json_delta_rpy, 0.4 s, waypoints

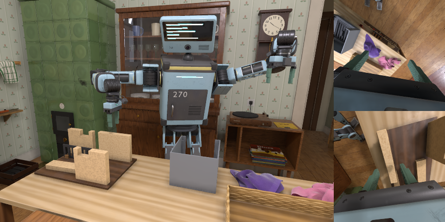R 313 -454 227, 0 0 -100, 93 -38 0, 58. L 437 397 475, 0 0 -100, 0 100 0, 110. Base. Camera 1394 -277 543, -97 10 -22, 10 99 2

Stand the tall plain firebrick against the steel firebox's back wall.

{"right": {"position": {"x": 0.2, "y": 1.3, "z": -61.2}, "rotation": {"roll": 0.0, "pitch": 0.1, "yaw": -0.5}}, "left": {"position": {"x": 0.0, "y": -0.1, "z": 0.2}}, "base": {"forward": 0.0, "left": 0.1, "turn_left": 0.0}}
